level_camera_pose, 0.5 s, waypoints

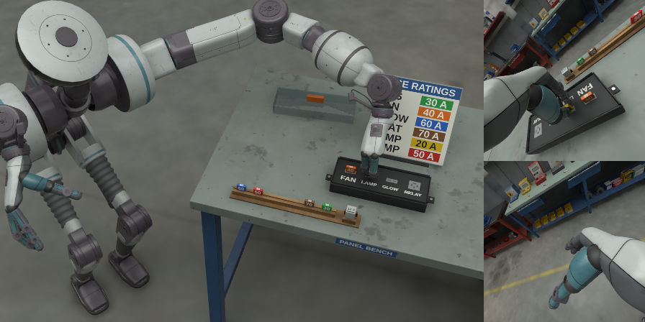R -442 1163 946, 76 59 -28, -56 37 -74, 119, tips 21 -14 152, 30 130 154, 6 130 155. L 383 1422 1346, 12 99 -6, 28 3 96, 3, tips 21 -45 153, 34 -68 155, 9 -69 154. Base. Camera 1494, -1 72 70, 100 1 0
R390791486576559472444537426119t500500500i500500500m500500500 L596856586512599494528503596003t500500500i500500500m500500500 B500500500

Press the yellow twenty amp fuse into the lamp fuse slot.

L596861587512599494528503596000t504469487i496517492m499515492
